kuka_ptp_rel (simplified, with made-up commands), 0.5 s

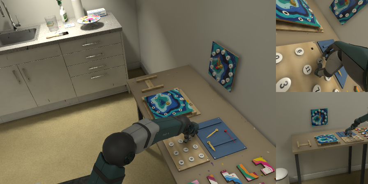R joints 63 29 91 22 -1, 367 -579 8, 0 0 -100, 47 -88 -1, 17, tips 17 24 107, 17 70 108, 6 43 74. Torso joints 423. Base. Camera -243 -182 872, 77 -19 -61, -30 -95 -9

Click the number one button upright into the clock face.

PTP_REL {A1 0.04, A2 0.73, A3 0.42, A4 -1.14, A5 -0.03}
GRIP(13.8)
SET_thumb({thumb_x 0.0, thumb_y 3.9, thumb_z -1.0})
SET_index({index_x 0.2, index_y -5.6, index_z -0.2})
